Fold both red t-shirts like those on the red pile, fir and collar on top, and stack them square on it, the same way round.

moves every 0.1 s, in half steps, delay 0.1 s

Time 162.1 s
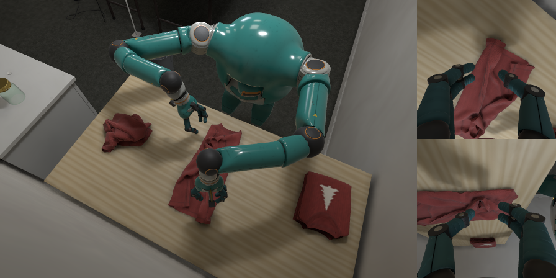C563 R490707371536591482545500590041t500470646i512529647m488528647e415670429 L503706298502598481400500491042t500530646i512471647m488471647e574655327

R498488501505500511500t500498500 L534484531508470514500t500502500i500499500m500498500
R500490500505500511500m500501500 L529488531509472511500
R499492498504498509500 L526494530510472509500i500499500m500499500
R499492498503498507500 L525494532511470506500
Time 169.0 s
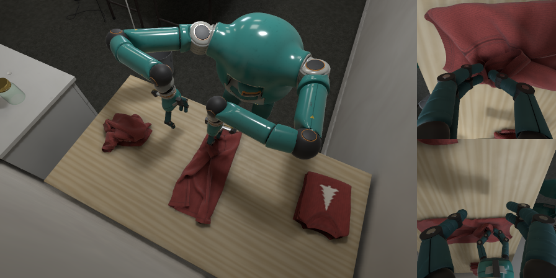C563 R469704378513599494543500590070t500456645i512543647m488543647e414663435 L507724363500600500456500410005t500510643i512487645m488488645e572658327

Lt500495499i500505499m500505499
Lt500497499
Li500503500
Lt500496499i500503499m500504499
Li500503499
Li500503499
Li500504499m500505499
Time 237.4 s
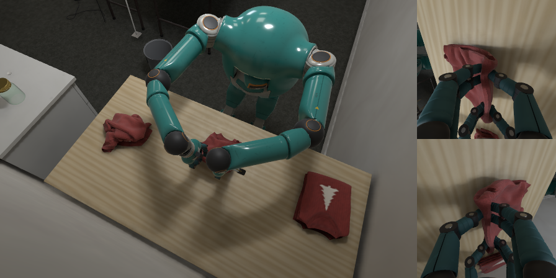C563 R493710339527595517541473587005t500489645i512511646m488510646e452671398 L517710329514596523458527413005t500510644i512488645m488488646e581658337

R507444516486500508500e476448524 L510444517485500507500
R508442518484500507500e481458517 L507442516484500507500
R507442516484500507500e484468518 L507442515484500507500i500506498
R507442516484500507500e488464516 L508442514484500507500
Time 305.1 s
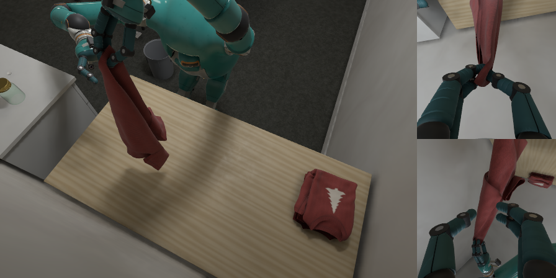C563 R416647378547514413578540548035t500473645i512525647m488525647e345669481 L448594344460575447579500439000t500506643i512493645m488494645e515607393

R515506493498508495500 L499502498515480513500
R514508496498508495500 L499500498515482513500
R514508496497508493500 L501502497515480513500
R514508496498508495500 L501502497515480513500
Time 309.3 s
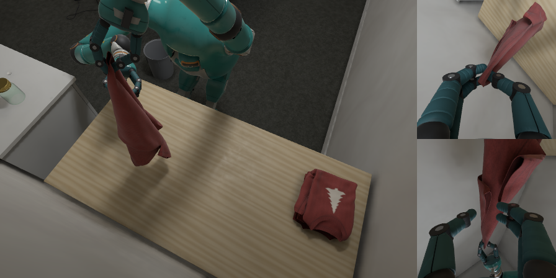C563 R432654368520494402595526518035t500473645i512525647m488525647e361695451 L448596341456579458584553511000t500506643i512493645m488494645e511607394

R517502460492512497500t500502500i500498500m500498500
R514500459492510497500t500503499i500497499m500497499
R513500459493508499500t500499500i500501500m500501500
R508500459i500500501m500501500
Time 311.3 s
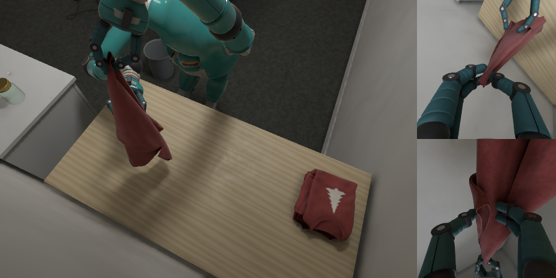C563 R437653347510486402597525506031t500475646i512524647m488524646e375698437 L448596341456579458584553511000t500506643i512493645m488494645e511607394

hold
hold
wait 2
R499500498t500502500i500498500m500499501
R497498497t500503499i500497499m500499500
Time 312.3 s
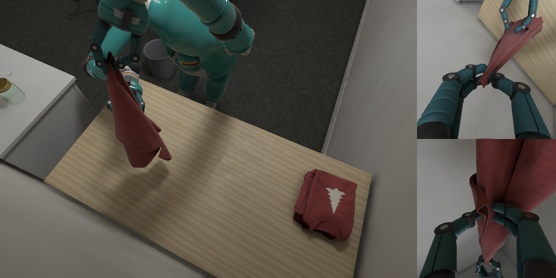C563 R436652347510486402597525506014t500486643i512516645m488518645e375698437 L448596341456579458584553511000t500506643i512493645m488494645e511607394

R497500497t500505499i500494499m500494499
R497498497t500504500
R498498496t500503500i500496500m500496500
R498498496t500503499i500496500m500496500
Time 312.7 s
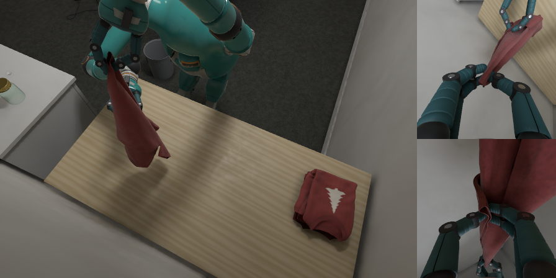C563 R435652346510486401597525506000t500493641i512509643m488510644e375698437 L448596341456579458584553511000t500506643i512493645m488494645e511607394

Rt500504499i500496500
R497498499t500504499i500496499m500496499
Rt500504499i500496499m500496499
R499500498t500505499
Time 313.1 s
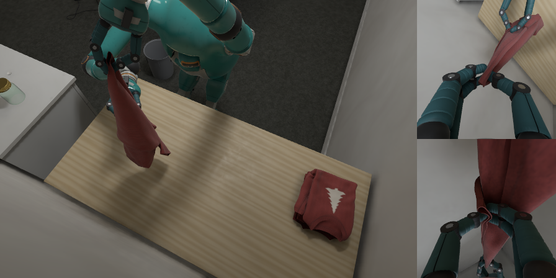C563 R435652346510486401597525506000t500494642i512507644m488509644e375698437 L448596341456579458584553511000t500506643i512493645m488494645e511607394

Ri500495499m500495499
Rt500505498
Rt500506497i500494498m500494498
hold
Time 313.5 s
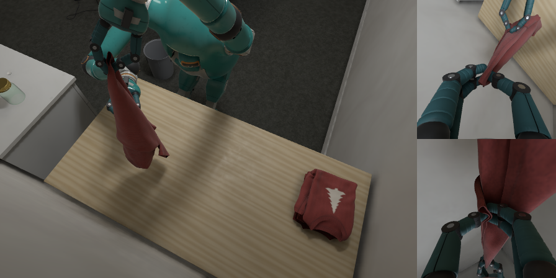C563 R435652345510486402597525506000t500494642i512507645m488508645e375698437 L448596341456579458584553511000t500506643i512493645m488494645e511607394

Ri500494498
hold
hold
hold
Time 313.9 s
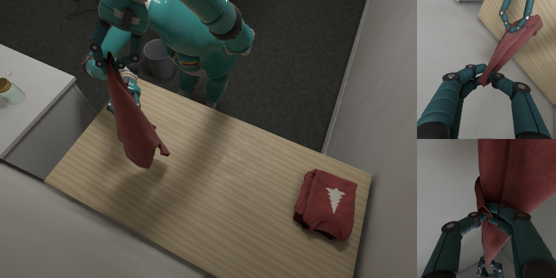C563 R435652345510486402597525506000t500494642i512507645m488508645e375698437 L448596341456579458584553511000t500506643i512493645m488494645e511607394

hold
hold
hold
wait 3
R499500503 L500500500498500501500
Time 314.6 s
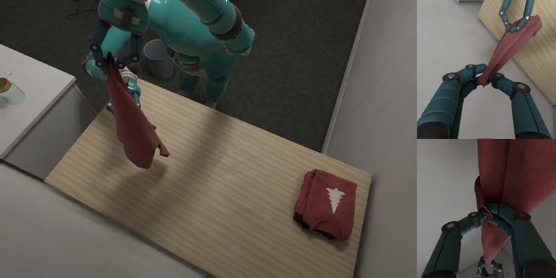C563 R435652345510486402597525506000t500494642i512507645m488508645e375698437 L448596341456579458584553511000t500506643i512493645m488494645e511607394

L500500500497502499500
R495500504501500502500 L503500501497506499500
R494500505503498503500 L503502501495508498500
R492498508504498505500 L503502501494510496500
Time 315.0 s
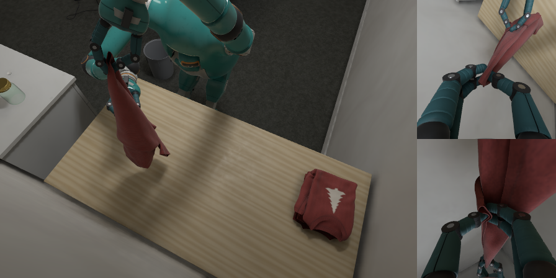C563 R435652346510486401597525506000t500494642i512507645m488508645e374697438 L448596341455579458585553509000t500506643i512493645m488494645e512608393

R490498511504498505500 L503504501492514497500
R487496515507496506500 L503504503489518496500
R487496515510494507500 L507504501489520494500
R485496515508494508500 L506502504489522494500
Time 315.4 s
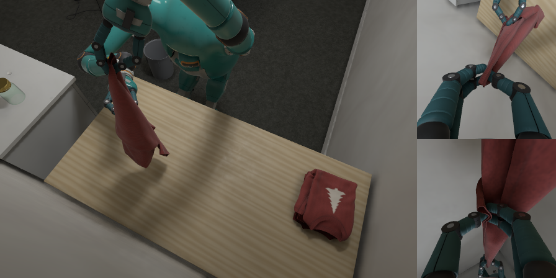C563 R433652348513491401595528509000t500494642i512507645m488508645e370694440 L449597342453578457586550497000t500506643i512493645m488494645e516609390

R484496518508496508500 L505504506489524494500
R484494518510496509500 L507506506486524493500
R486492517510494509500 L509506505486524493500
R486492517510494509500 L506506504487524495500
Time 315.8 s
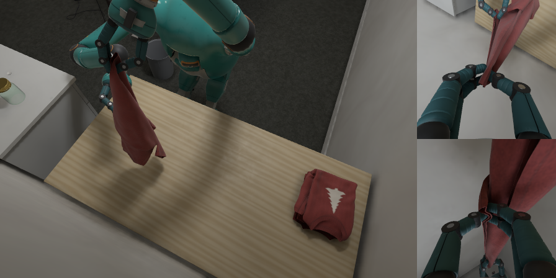C563 R429651352517498401593533515000t500494642i512507645m488508645e364687444 L450597343450576458587544477000t500506643i512493645m488494645e520611387

R485492520510494509500 L504506505487526495500
R487492519510494509500 L507504506486524493500
R486490517509494509500 L509504505488524492500
R486490517508496508500 L509506505489524494500
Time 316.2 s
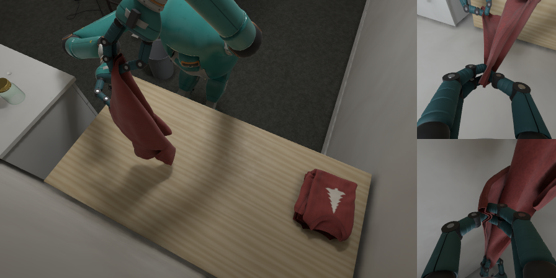C563 R426649356521507402590538522000t500494642i512507645m488508645e359680449 L451599344446574460582537457000t500506643i512493645m488494645e525614384

R486490517510496507500 L507508506486524493500
R487490519510494509500 L507506506486524493500
R487488519510494509500 L508504508487524495500
R486488517510494509500 L506506508487524495500
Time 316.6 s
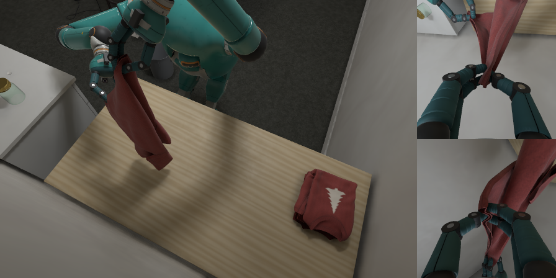C563 R423647360524515404587542528000t500494642i512507645m488508645e355673454 L453600345443574463575527439000t500506643i512493645m488494645e528616382

R486488517510494509500 L507506506486524493500
R488488518508496508500 L507506506486524493500
R488488518508496508500 L508506508486524493500
R488488516510494509500 L508506508488524492500
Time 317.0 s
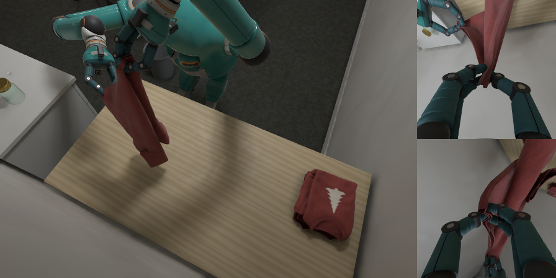C563 R420645364526523406583545534000t500494642i512507645m488508645e353666459 L454601347440573466563517424000t500506643i512493645m488494645e532618381

R486486517510494509500e496466519 L508506508488524492500
R488486518510494509500 L508508508487524495500
R488486518511494510500 L508508508487524495500
R490484517512494512500 L508508508486524493500
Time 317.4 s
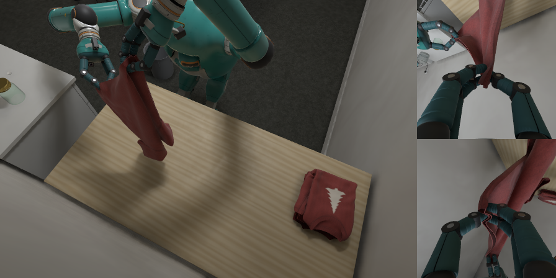C563 R418642368528532409578547541000t500494642i512507645m488508645e352660463 L455603349438573470548505413000t500506643i512493645m488494645e534620379

R488482518514492511500 L508506508486524493500
R488480518514492511500 L508506508486524493500
R488476518514492511500 L509508509486524493500
R490476517515492513500 L509508511487524495500
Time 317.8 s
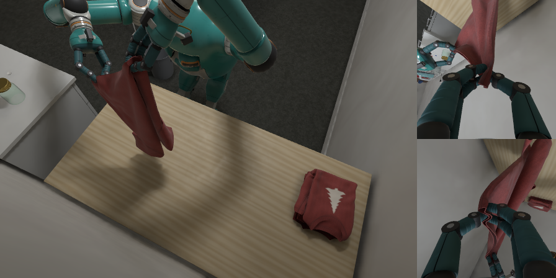C563 R415639372530543415571549550000t500494642i512507645m488508645e352655464 L457605350437573474532494405000t500506643i512493645m488494645e536622378

R490474517515492513500 L509506509487524495500
R490472517514492511500 L509508509486524493500
R490470517514492511500 L508508512488524492500
R491470519515494513500 L509508511488524492500
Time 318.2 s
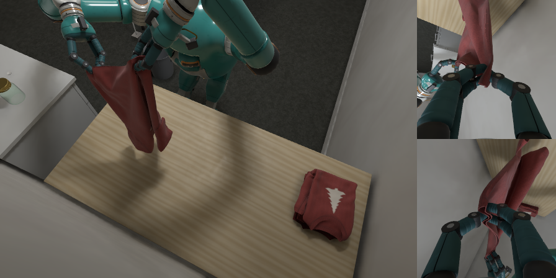C563 R413633376531554422563550559000t500494642i512507645m488508645e354649463 L459606353436574478513482402000t500505643i512493645m488494645e538623377

R493468518515494513500 L509508511486524493500
R493466518514492511500 L509508511486524493500
R490466517512492512500 L509508511487524495500
R490464517513492514500 L508508514487524495500
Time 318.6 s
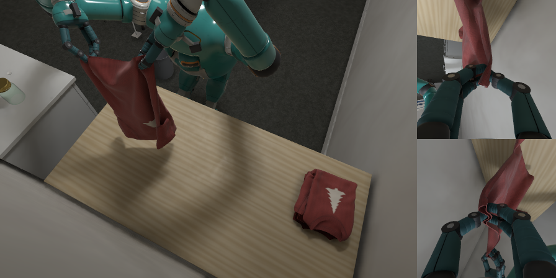C563 R411626381529565430555548568000t500494642i512507645m488508645e358642459 L461608355437575482494472404000t500505643i512493645m488494645e539625377

R493464518515492513500 L510508513486524493500
R495464518514494511500 L510508513488522492500
R494466516511494510500 L508508512489520494500
R495470513510494509500 L507508510489518496500
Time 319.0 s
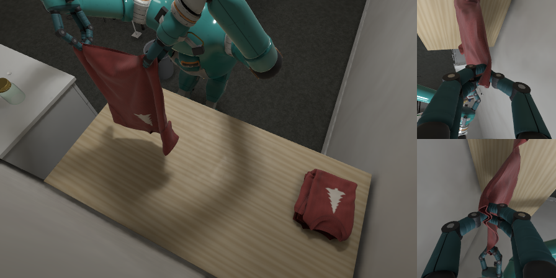C563 R409619385526575439547546576000t500494642i512507645m488508645e364634456 L463610358438577486476464410000t500505643i512493645m488494645e541626376

R496476511509496509500 L506506508491516495500
R497480508506498508500e517472503 L505504506494512496500
R497484508504498505500e511472510 L502502505495510498500
R498488505503498503500e509482509 L503502503
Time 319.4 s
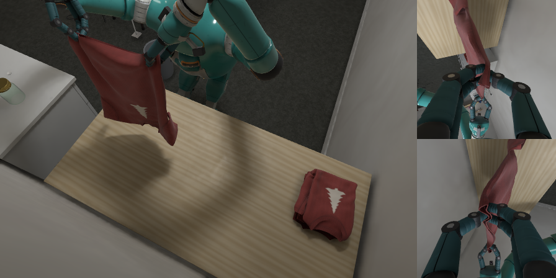C563 R408613387523580445541543580000t500494642i512507645m488508645e369627455 L464611360439578488464459416000t500505643i512493645m488494645e541627376

R499494503e505488506 L502502504499504498500
L501502502499502498500
R498500501500500500500
hold
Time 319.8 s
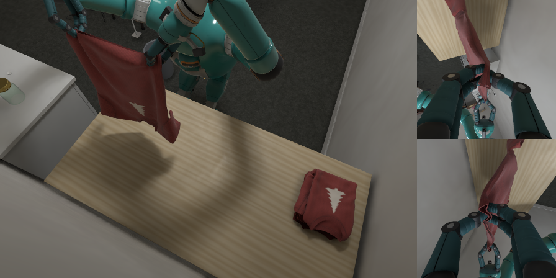C563 R408612388523581446540542581000t500494642i512507645m488508645e370624457 L464612361439579489460458418000t500505643i512493645m488494645e541627375

R500500500
hold
hold
hold
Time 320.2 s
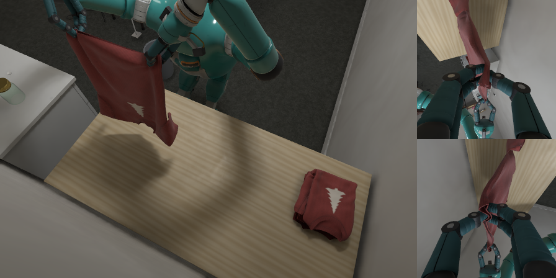C563 R408612388523581447540542582000t500494642i512507645m488508645e370624457 L464612361439579489461458418000t500505643i512493645m488494645e542627375

hold
hold
hold
hold
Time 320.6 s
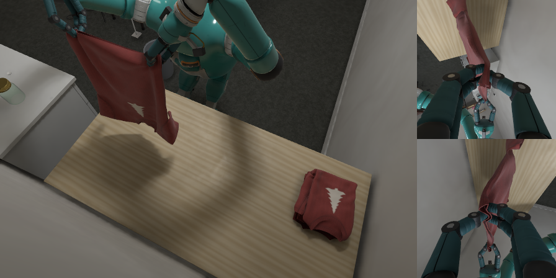C563 R408612388523581447540542581000t500494642i512507645m488508645e370624457 L464612361439579489461458418000t500505643i512493645m488494645e542627375

hold
hold
hold
hold
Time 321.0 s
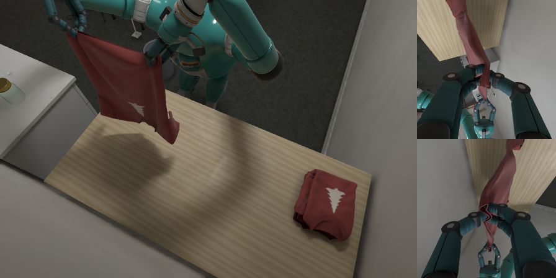C563 R408612388523581447540542581000t500494642i512507645m488508645e370624457 L464612361439579489461458418000t500505643i512493645m488494645e542627375

hold
hold
hold
hold
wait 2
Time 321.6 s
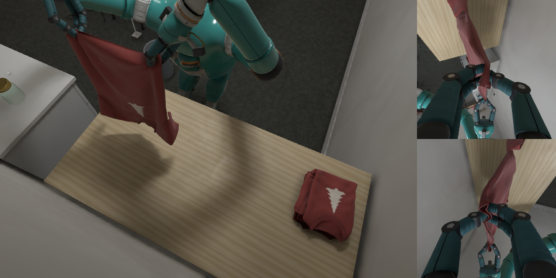C563 R408612388523581447540542581000t500494642i512507645m488508645e370624457 L464612361439579489461458418000t500505643i512493645m488494645e542627375

hold
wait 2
B500502500
B501506500
B501511500
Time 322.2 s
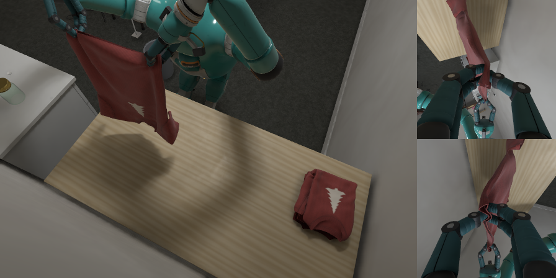C563 R408612388523581447540542581000t500494642i512507645m488508645e370624456 L465612361439579489460458418000t500505643i512493645m488494645e542627375

B501515501
B502518501
B502521501
B502525500
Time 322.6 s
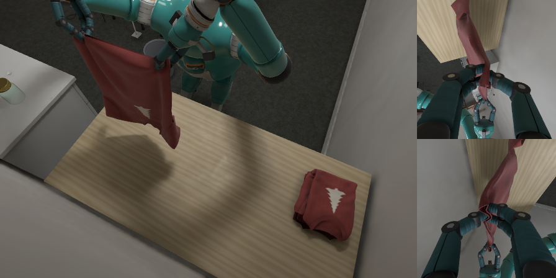C563 R414612384523581447539542582000t500494642i512507645m488508645e376624453 L471612357439579489461458418000t500505643i512493645m488494645e547627372

B502528501
B503531501
B503532501
B503534501
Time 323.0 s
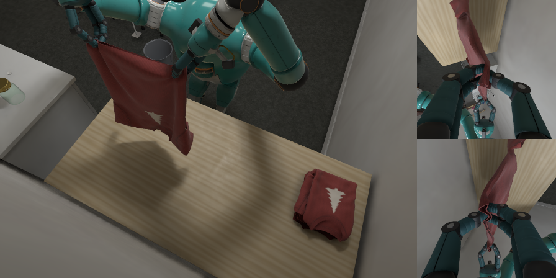C563 R425612378523581447539542582000t500494642i512507645m488508645e386624447 L482612351439579489461458418000t500505643i512493645m488494645e558627366

B503536501
B504537501
B504538501
B503538501
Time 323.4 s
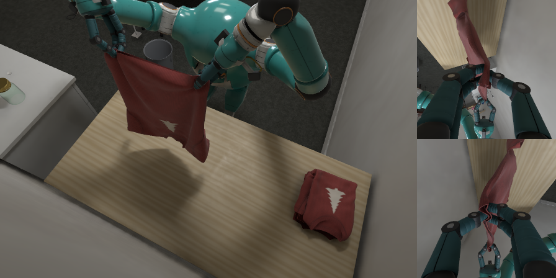C563 R441612368523581447539542582000t500494642i512507645m488508645e403624436 L499612341439579488461458418000t500505643i512493645m488494645e575627356

B503537501
B503537501
B503536501
B503534501
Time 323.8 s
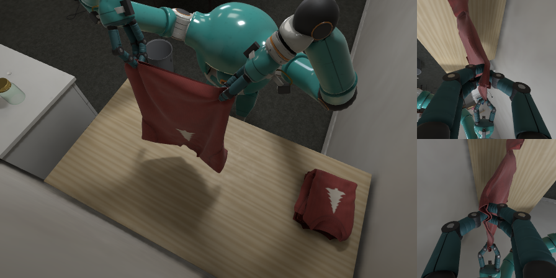C563 R454612361524581447539542582000t500494642i512507645m488508645e414624429 L511612334439579488461458418000t500505643i512493645m488494645e586627350

B503532501
B503530501
B503527501
B502524501
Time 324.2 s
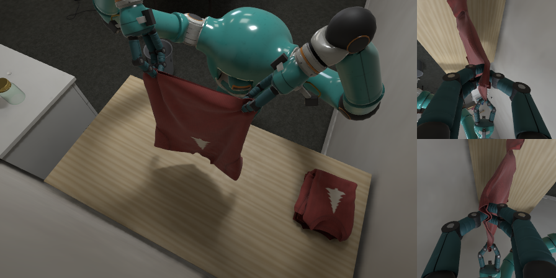C563 R467612353524581447538542582000t500494642i512507645m488508645e427624422 L524612326439579488462458418000t500505643i512493645m488494645e599627343

B502521501
B501517500
B501514500
B501510500
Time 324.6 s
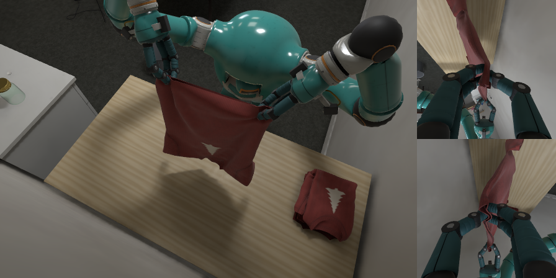C563 R475612348524581447538542582000t500494642i512507645m488508645e436624416 L532612322439579488462458418000t500505643i512493645m488494645e609627337

B501505500
hold
hold
hold
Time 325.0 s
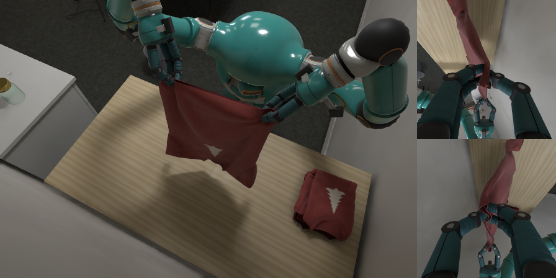C563 R476612347524581447538542582000t500494642i512507645m488508645e437624415 L533612321439579488462458418000t500505643i512493645m488494645e610627337

hold
hold
hold
hold
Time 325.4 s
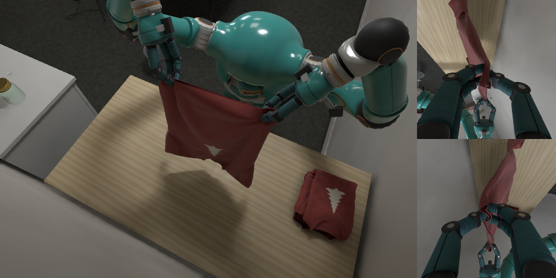C563 R476612348524581447538542582000t500494642i512507645m488508645e437624415 L533612321439579488462458418000t500505643i512493645m488494645e610627337

hold
hold
R501500502 L501500502
R501500506 L502500505
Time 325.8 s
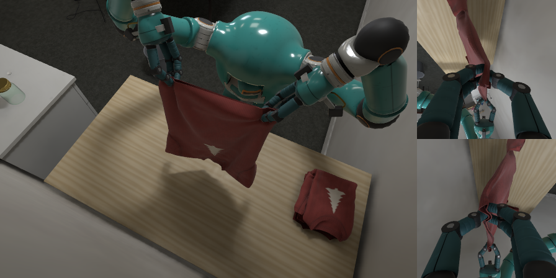C563 R476612348524581447538542582000t500494642i512507645m488508645e437624415 L533612321439579488462458418000t500505643i512493645m488494645e610627337

R500500515 L504500514
R501500522499500498500 L504500520
R501500528 L507500525501502502500
R502500534498498496500 L509500529
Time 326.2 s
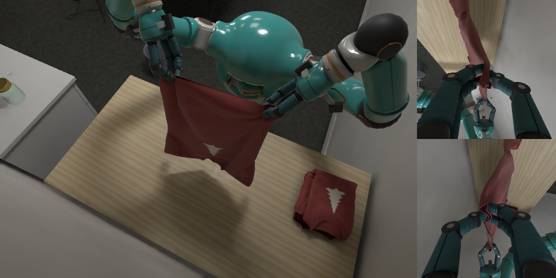C563 R476612351524581447539542582000t500494642i512507645m488508645e436625417 L534612324439579488462458418000t500505643i512493645m488494645e611627337

R505500541 L511500535
R504500549498498496500 L512500543
R507500554498498496500 L515502548501502502500
R509502555500498496500 L516502552
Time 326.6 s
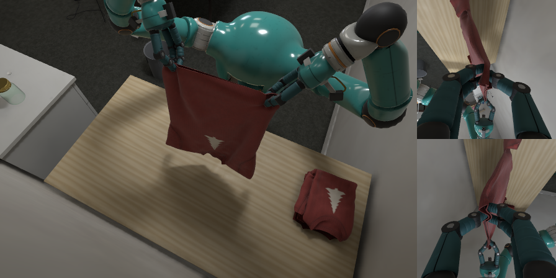C563 R477612362527579445539543582000t500494642i512507645m488508645e431627423 L536612334438578489461458418000t500505643i512493645m488494645e615628338

R512502556500498496500e481504537 L520502550503502501500
R512502556498498495500 L520502550
R512502556t500506498 L520502550501502502500
R513502553498498496500 L519502548501502502500
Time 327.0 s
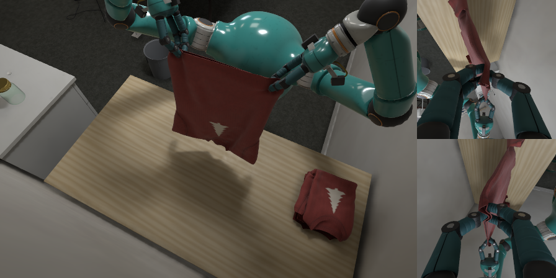C563 R480613375530578445539543581000t500494642i512507645m488508645e427628431 L540613345437577490461458418000t500505643i512493645m488494645e620628339

R518502551500498496500m500494498 L521502547501502502500
R520504550500498496500t500507497i500493497 L524502549501502502500
R524504553498498496500 L525504552501502502500
R525504557498498496500e492498532 L527504556503502501500
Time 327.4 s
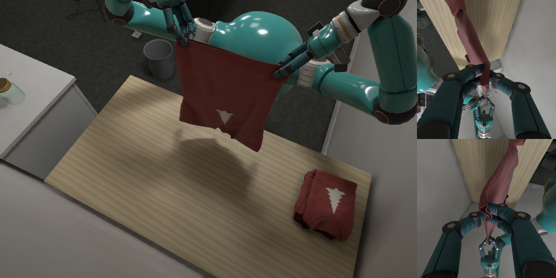C563 R484613384533576444540542581000t500495643i512507645m488508645e425629435 L545613355436576491461457418000t500505643i512493645m488494645e623628340

R527504560m500493497 L531506559503502501500
R530508561499498498500 L531508560501502502500
R527512556498498496500 L529512555501502502500
R520514546 L524514544503502501500
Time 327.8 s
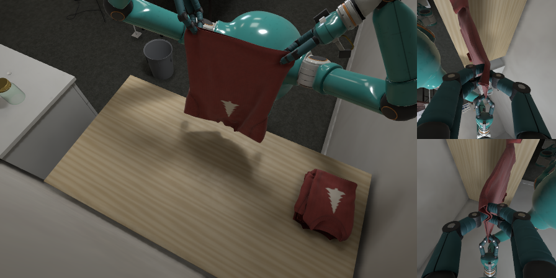C563 R491615399535574443539543581000t500495643i512507645m488508645e423629442 L552615370434575493461457419000t500505643i512493645m488494645e629627343

R512518527503498497500 L513520525
R506526508 L504528509504500500500
R497542493505500498500e485524524 L497542493506500499500
R491554484507500497500 L493552484507502497500
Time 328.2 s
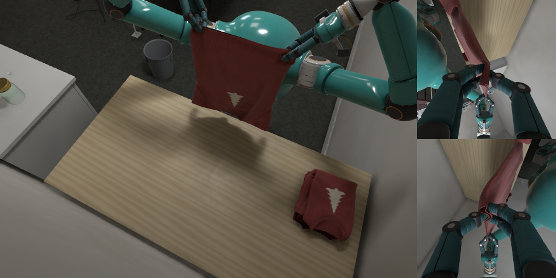C563 R492621402537575445540541582000t500495643i512507645m488508645e421632446 L553621373434575495461460417000t500505643i512493645m488494645e633630343

R488554479507500497500 L490554478506500495500e529530500
R488550477505500498500 L489550476505500496500
R487544475505500498500 L489544476503500497500
R487542475504500500500 L489542474503500497500
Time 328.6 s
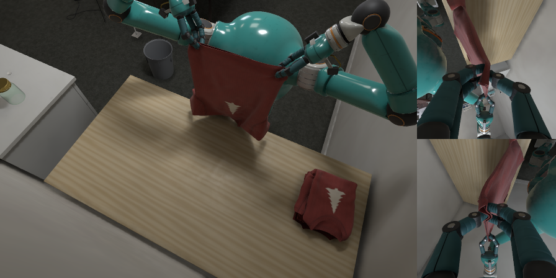C563 R490632398538576448541536584000t500495643i512507645m488508645e418637450 L551631368436577498459464416000t500505643i512493645m488494645e638635343

R485542472504500500500e493516514 L485542472505500496500
R484542470506500499500e494514516 L484540468
R484540468e495514509 L483538466503498497500
R482538464504502500500 L484540463505498496500
